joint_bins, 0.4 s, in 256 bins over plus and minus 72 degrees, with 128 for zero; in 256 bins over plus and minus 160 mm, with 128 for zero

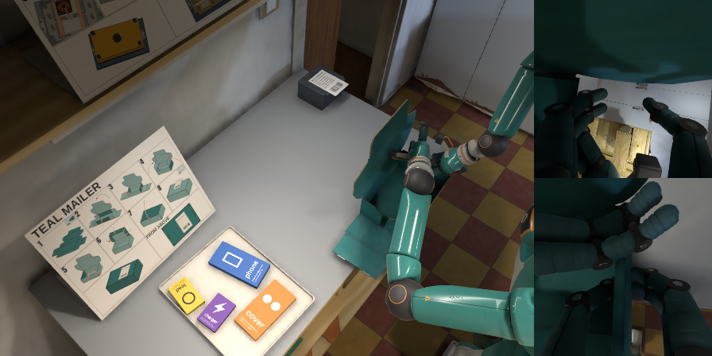R joints 124 53 -133 128 25 -44 -135, 478 -122 872, 57 21 -79, 11 -98 -18, 6, tips 0 -6 144, 12 17 145, -12 17 145. L joints 62 26 -47 98 -133 33 6, 529 -158 965, 42 -86 -28, 12 -25 96, 49, tips 0 36 145, 12 -29 146, -12 -30 146. Torso joints 457. Base. Camera 249 835 2008, 40 -45 -80, -76 -65 -1

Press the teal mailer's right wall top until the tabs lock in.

128 128 128 128 128 128 128 0 128 127 129 128 128 128 128 128 128 128 128 128 128 128 128 128 120 128 128 128 128 123 128 128 124 128 128 128 128 128
